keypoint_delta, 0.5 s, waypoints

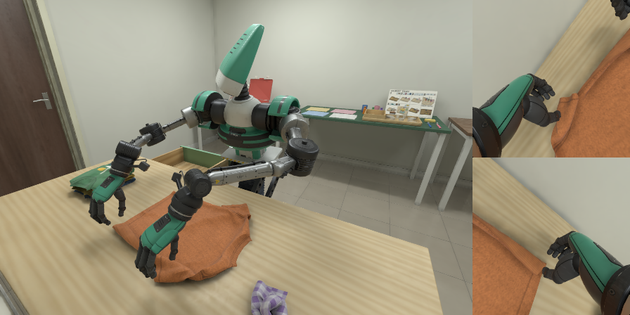R -403 448 583, 1 100 0, -54 0 -84, 30, tips 15 24 124, 21 69 126, 4 70 125, -12 70 121, -28 73 109. L -188 440 402, 0 100 0, 84 0 54, 36, tips 15 -22 125, 21 -72 126, 4 -72 125, -13 -73 121, -27 -74 110. Base. Camera 1286, 0 38 92, 100 1 0

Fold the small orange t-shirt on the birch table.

R504514498508501513489500485t500490500i500510500m500510500r500510500l500510500 L490519493492501495508501506t500494499i500506499m500503499r500503500l500503500 B500500500
